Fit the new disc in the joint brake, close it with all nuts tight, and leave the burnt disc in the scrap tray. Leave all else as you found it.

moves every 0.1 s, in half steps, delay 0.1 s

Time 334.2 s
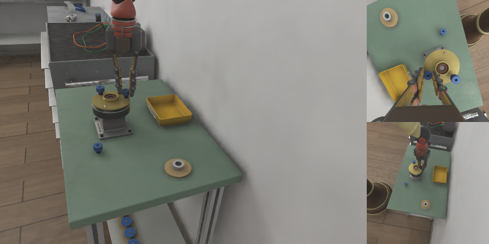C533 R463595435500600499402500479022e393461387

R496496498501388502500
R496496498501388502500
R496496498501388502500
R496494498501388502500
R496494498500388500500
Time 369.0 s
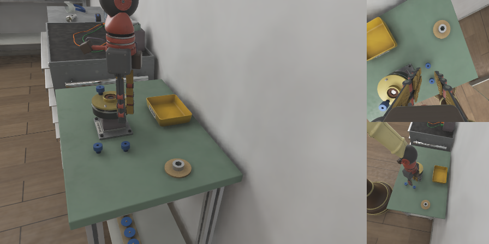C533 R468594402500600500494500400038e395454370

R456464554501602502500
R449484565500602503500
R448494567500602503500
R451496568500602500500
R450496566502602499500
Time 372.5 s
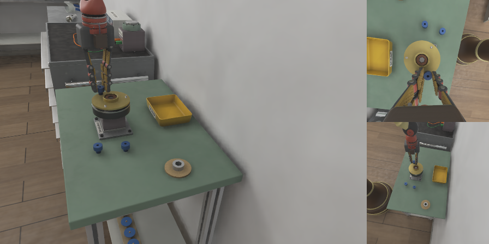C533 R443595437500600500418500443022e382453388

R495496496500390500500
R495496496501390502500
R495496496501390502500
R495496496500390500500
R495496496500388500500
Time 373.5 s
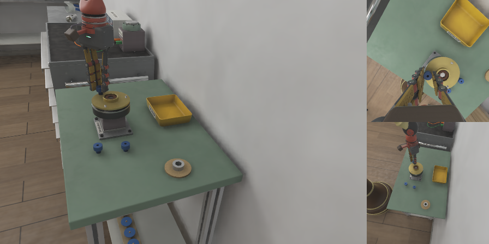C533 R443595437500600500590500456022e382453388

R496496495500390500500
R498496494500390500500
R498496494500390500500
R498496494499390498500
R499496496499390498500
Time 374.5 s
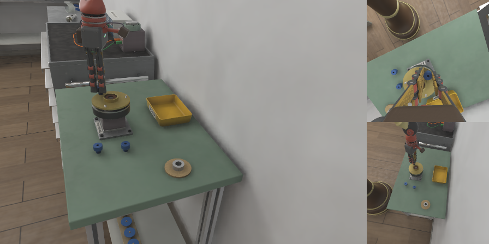C533 R443595437500600500496500600022e383453388

R500496497502476499500
hold
hold
hold
R496496498500508500500
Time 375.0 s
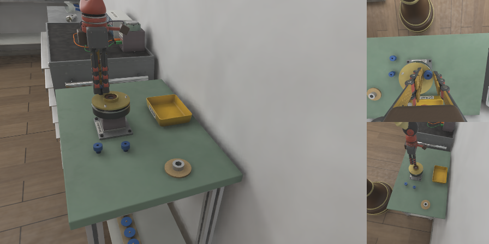C533 R443595437500600500457500590033e383453388

R496496498500548500500
R498496497500588500500
R498496497500606500500
R499496498500610500500
R499496498500612500500
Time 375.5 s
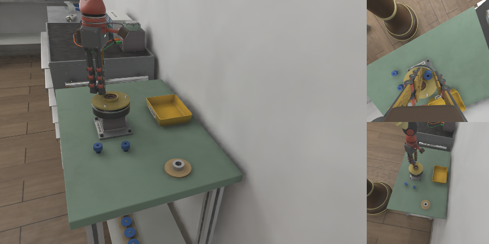C533 R443595437500600500511500599033e382453388

R499496498500612500500
R498496497500610500500
R498496497500610500500
R498496497500610500500
R499496496500610500500
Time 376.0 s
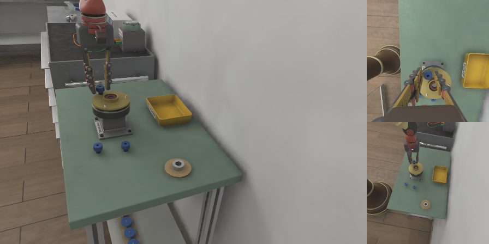C533 R443595437500600500591500541033e382453388

R500496497500610500500
R499496498500612500500
R498496497500612500500
R498496497500610500500
R498496497500610500500
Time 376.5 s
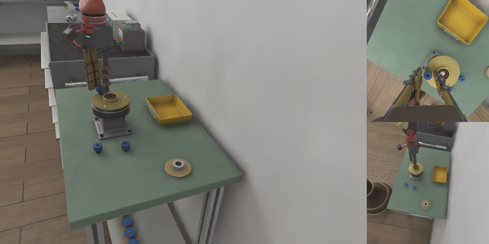C533 R443595437500600500581500442033e382453388

R499496498500610500500
R499496498500610500500
R498496497500610500500
R498498497500612500500
R498496497500612500500
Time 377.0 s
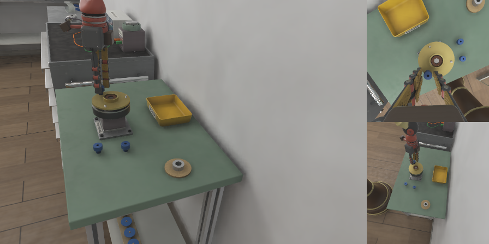C533 R443595437500600500492500400033e382453388

R498496497500610500500
R498496497502610499500
R498496497502610499500
R498496497500604500500
R499496498500564500500
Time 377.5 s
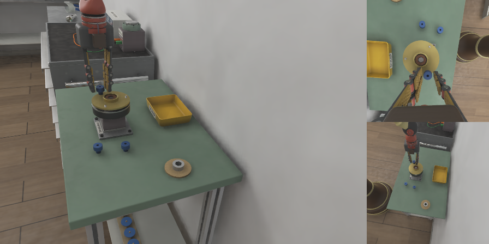C533 R443595437500600500415500448033e382453388

R499496498500522500500
hold
R498496497500500500467
hold
hold
hold
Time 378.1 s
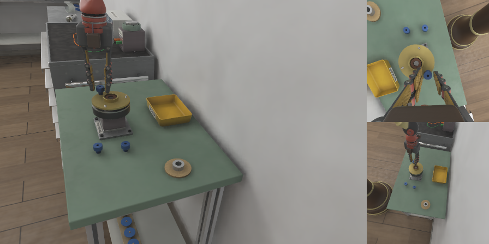C533 R443595437500600500401500485033e382453388

hold
hold
hold
hold
hold
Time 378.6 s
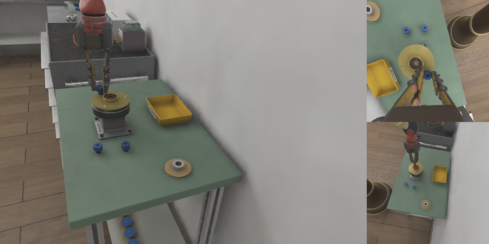C533 R443595437500600500401500485022e382453388

hold
R499496498502454499500
R499496498502408499500
R499496498502390499500
R499496498500390500500
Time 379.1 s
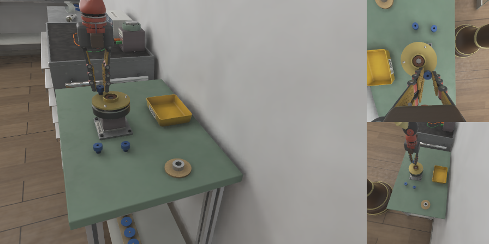C533 R443595437500600500412500453022e382453388

R499496498500390500500
R499496498500390500500
R499496498501388502500
R497496500501388502500
R497496500500390500500
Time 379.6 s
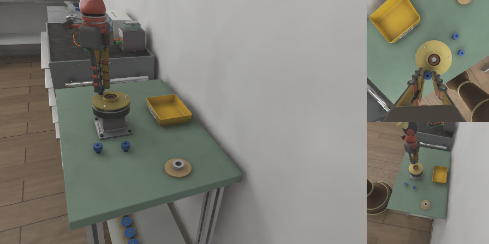C533 R443595437500600500496500400022e383453388

R496496498502390499500
R496496498502388499500
R496496498500388500500
R496496498501390502500
R496496498501390502500
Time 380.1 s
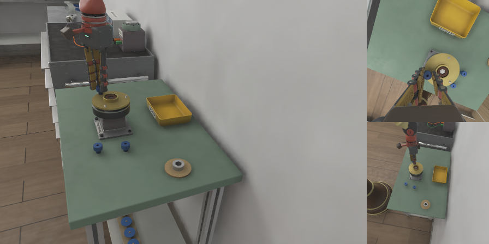C533 R443595437501600500578499438022e382453388

R496496498500390500500
R496496498500390500500
R496496498500388500500
R498496497500388500500
R496496495500390500500
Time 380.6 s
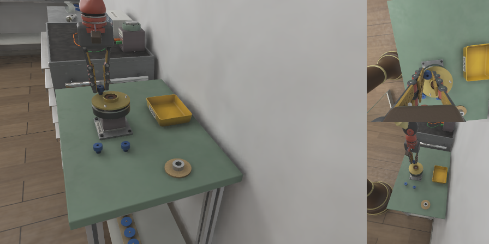C533 R443595437500600500589500545022e382453388

R496496495500390500500
R496496495500390500500
R498496497500390500500
R498496497500388500500
R498496497500396500511
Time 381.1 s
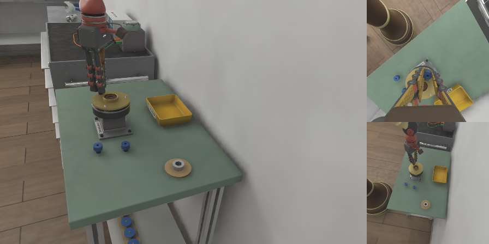C533 R443595437500600500517500599022e382453388

R498496497500436500500
R498496497500476500500
hold
hold
hold
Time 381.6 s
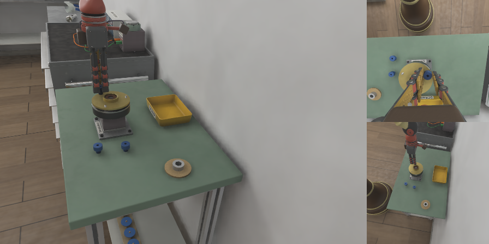C533 R443595437500600500457500590025e382453388

R500496497500508500500
R500496497500548500500
R498498497500588500500
R498498497500606500500
R498496497500610500500
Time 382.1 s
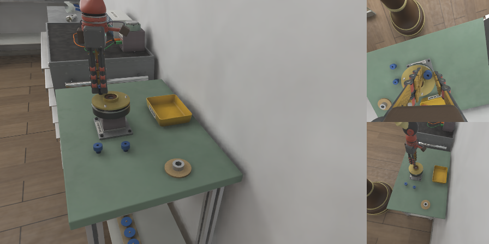C533 R443595437500600500490500600033e382453388

R498494497500612500500
R498496497500612500500
R499496498500610500500
R499496498500610500500
R499496498500610500500
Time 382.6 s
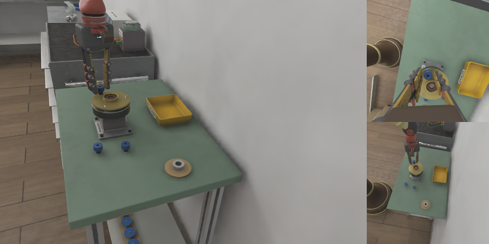C533 R443595437500600500581500559033e382453388

R498496497500610500500
R498496497500612500500
R498496497500612500500
R498496497500610500500
R499496498500610500500
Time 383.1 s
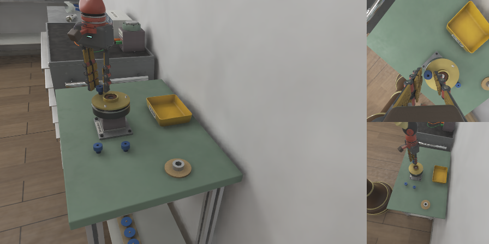C533 R443595437500600500592500460033e382453388

R499496498500610500500
R498496497500610500500
R498496497500610500500
R498496497500612500500
R498496497500612500500
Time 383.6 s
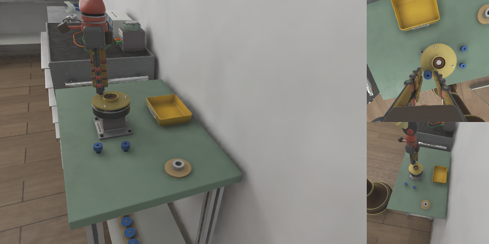C533 R443595437500600500523500403033e382453388

R498496497500610500500
R499496498500610500500
R499496498500610500500
R498498497500610500500
R498498497502604499500
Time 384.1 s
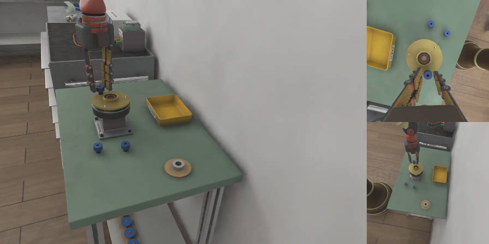C533 R443595437500600500427500431033e382453388

R498496497502566499500
hold
R498496497500502500500
R500496497500500500467
R500496497
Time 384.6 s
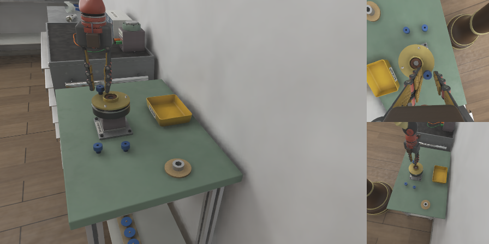C533 R443595437500600500401500485033e382453388

hold
hold
hold
hold
R499496498
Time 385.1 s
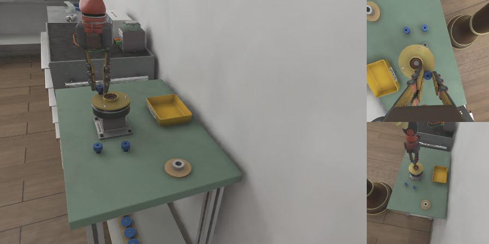C533 R443595437500600500401500485024e382453388

hold
hold
hold
hold
hold
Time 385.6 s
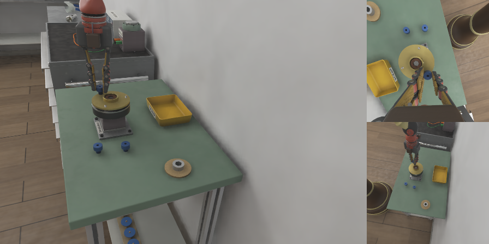C533 R443595437500600500401500485022e382453388

R499496498500454500500
R499496498500408500500
R499496498500390500500
R499496498500388500500
R499496498500388500500
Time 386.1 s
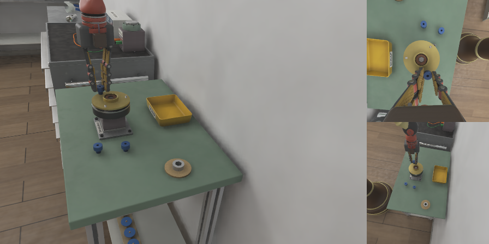C533 R443595437500600500423500436022e382453388

R499496498500388500500
R499496498500388500500
R497496500501388502500
R496496498501388502500
R496496498500388500500
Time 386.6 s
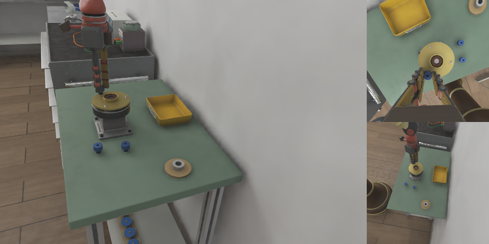C533 R443595437500600500516500401022e382453388

R496496498502388499500
R496496498501388502500
R496496498500388500500
R496496498500388500500
R496496498500390500500
